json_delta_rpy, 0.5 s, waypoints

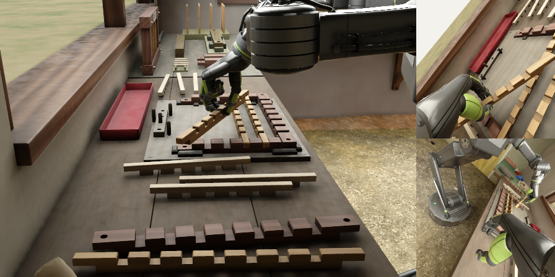R 441 -386 83, 0 0 -100, -35 94 0, 43, tips 15 18 124, 24 75 125, 7 76 125, -10 40 66, -21 39 59. L 483 89 79, -1 4 -100, -99 11 1, 9, tips 15 -35 124, 24 -59 125, 6 -59 125, -10 -42 56, -22 -41 51. Base. Camera 220 1016 378, 28 -89 -36, -95 -30 -1

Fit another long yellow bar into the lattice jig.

{"right": {"position": {"x": -0.2, "y": -0.4, "z": 0.3}, "grip": 0.45, "thumb": {"thumb_x": 0.0, "thumb_y": -0.4, "thumb_z": 0.1}, "middle": {"middle_x": 0.0, "middle_y": -0.1, "middle_z": 0.0}, "ring": {"ring_x": 0.0, "ring_y": 0.1, "ring_z": -0.1}, "little": {"little_x": 0.3, "little_y": 0.0, "little_z": 0.0}}, "left": {"position": {"x": 37.8, "y": -127.3, "z": -8.7}, "rotation": {"roll": -0.1, "pitch": -0.6, "yaw": 23.6}, "grip": 0.00, "thumb": {"thumb_x": 0.9, "thumb_y": -11.9, "thumb_z": -3.9}, "index": {"index_x": -0.9, "index_y": 5.4, "index_z": -1.8}, "middle": {"middle_x": 0.0, "middle_y": 6.1, "middle_z": -2.6}, "ring": {"ring_x": -0.3, "ring_y": 0.6, "ring_z": 0.2}, "little": {"little_x": 0.8, "little_y": 0.8, "little_z": 0.4}}}
